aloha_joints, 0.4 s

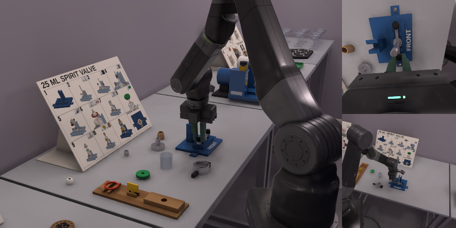R joints 50 41 99 -12 37 75, 284 -413 51, -6 -13 -99, -90 43 0, 15. Torso joints 455. Base. Camera 350 811 578, 2 -94 -34, -100 -2 0
[0.875, 0.715, 1.734, -0.213, 0.643, 1.313, 0.14, 0.455, 0.000, 0.000, 0.000]

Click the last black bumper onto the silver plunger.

[0.874, 0.723, 1.735, -0.215, 0.636, 1.316, 0.26, 0.455, 0.000, 0.000, 0.000]
